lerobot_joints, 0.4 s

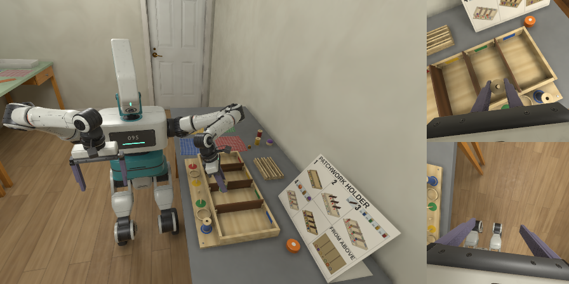R joints 135 22 -105 84 -50 98 -121, 430 -95 225, 0 0 -100, 0 -100 0, 128. L joints -42 122 56 116 93 -100 119, 422 380 109, 14 39 -91, 94 -33 0, 35. Torso joints 214. Base. Camera 1092 82 803, -80 27 -53, 28 96 7
{"right_j1.pos": 134.5, "right_j2.pos": 22.0, "right_j3.pos": -105.4, "right_j4.pos": 83.6, "right_j5.pos": -49.8, "right_j6.pos": 97.9, "right_j7.pos": -121.3, "right_grip.pos": 100, "left_j1.pos": -42.4, "left_j2.pos": 122.0, "left_j3.pos": 55.5, "left_j4.pos": 115.7, "left_j5.pos": 93.0, "left_j6.pos": -99.6, "left_j7.pos": 119.0, "left_grip.pos": 27, "t1.pos": 214.5, "forward.pos": 0.0, "left.pos": 0.0, "turn_left.pos": 0.0}

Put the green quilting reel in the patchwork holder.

{"right_j1.pos": 134.5, "right_j2.pos": 22.0, "right_j3.pos": -105.4, "right_j4.pos": 83.6, "right_j5.pos": -49.8, "right_j6.pos": 97.9, "right_j7.pos": -121.3, "right_grip.pos": 100, "left_j1.pos": -43.3, "left_j2.pos": 135.3, "left_j3.pos": 56.1, "left_j4.pos": 117.1, "left_j5.pos": 102.8, "left_j6.pos": -95.9, "left_j7.pos": 136.0, "left_grip.pos": 1, "t1.pos": 214.7, "forward.pos": 0.2, "left.pos": 0.0, "turn_left.pos": 0.0}
